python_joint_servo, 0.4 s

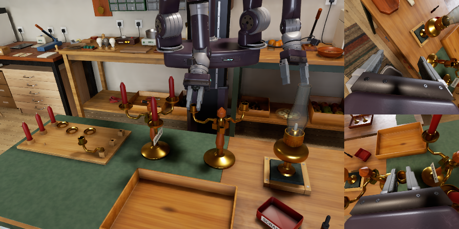R joints -34 10 56 108 -130 46 -7, 435 -86 208, 75 -16 -65, -20 -98 1, 26. L joints 44 -11 49 135 -46 -29 -147, 301 313 235, 55 5 -83, 43 -87 24, 94. Torso joints 862. Base. Camera 1247 -93 633, -87 -8 -49, -6 100 -5
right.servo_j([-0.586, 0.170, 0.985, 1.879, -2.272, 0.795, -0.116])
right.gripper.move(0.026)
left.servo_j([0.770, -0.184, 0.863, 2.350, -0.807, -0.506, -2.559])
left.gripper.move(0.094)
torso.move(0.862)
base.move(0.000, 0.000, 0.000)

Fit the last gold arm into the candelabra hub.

right.servo_j([-0.589, 0.144, 0.998, 1.879, -2.259, 0.787, -0.131])
right.gripper.move(0.045)
